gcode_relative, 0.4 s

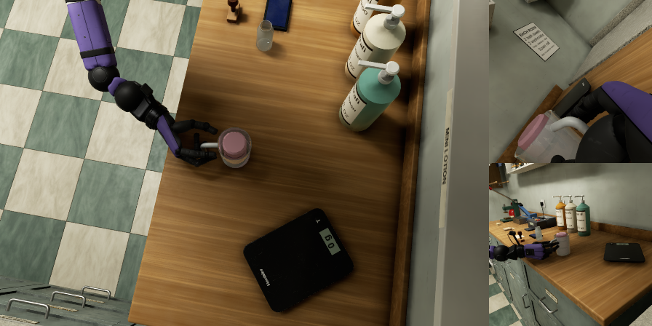R 362 -297 71, 99 16 -6, 16 -99 0, 44, tips 15 21 122, 21 80 123, 4 81 123, -9 26 79, -20 41 100. Base. Camera 490 -549 969, -4 23 -97, 98 18 0

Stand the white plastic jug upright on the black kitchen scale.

G91 G1 X0.0 Y0.0 Z0.0 A0.0 B0.0 C0.0 S10.2
M100 (thumb) 3.0 29.8 -8.0
M100 (index) -0.1 -7.7 -0.2
M100 (middle) -1.0 -8.1 0.3
